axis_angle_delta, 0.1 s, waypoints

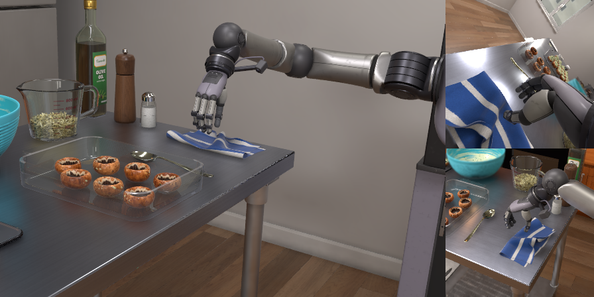R 465 -468 986, 1 0 -100, 99 13 1, 40, tips 13 13 105, 18 68 106, 3 63 105, -11 60 102. Camera 1538 162 1328, -83 -47 -30, -50 86 5

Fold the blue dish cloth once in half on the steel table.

position: 0.8 -0.2 -1.4; rotation: 0.00 -0.01 -1.00 8.1; gripper: 3.0; thumb: 0.0 0.5 0.0; index: 0.0 -0.6 0.0; middle: 0.0 -0.7 0.0; ring: 0.0 -0.5 0.0
